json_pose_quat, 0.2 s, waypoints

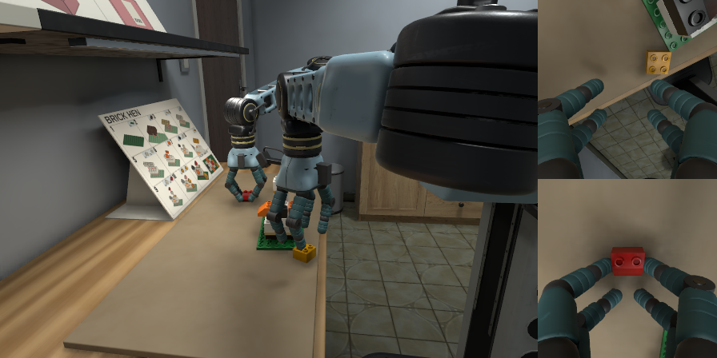R 514 -108 834, 0 0 -100, -100 -9 0, 27, tips 19 -21 131, 19 22 132, -19 15 130, -19 -14 130. L 335 193 895, 0 0 -100, -49 -87 0, 46, tips 18 31 131, 19 -31 131, -19 -31 131, -19 31 131. Base. Camera 285 691 1157, 19 -93 -32, -98 -19 -4
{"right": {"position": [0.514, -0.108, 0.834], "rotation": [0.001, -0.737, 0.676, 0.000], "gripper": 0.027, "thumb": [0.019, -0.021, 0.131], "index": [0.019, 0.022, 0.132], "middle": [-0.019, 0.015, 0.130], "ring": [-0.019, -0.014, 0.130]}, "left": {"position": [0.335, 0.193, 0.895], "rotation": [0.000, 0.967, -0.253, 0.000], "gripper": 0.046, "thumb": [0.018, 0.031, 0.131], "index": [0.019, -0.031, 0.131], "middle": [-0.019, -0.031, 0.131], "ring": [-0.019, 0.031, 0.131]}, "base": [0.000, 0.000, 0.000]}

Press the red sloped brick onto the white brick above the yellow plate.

{"right": {"position": [0.514, -0.108, 0.833], "gripper": 0.009, "thumb": [0.019, 0.017, 0.105], "index": [0.019, -0.031, 0.085], "middle": [-0.019, -0.030, 0.089], "ring": [-0.019, 0.031, 0.088]}}
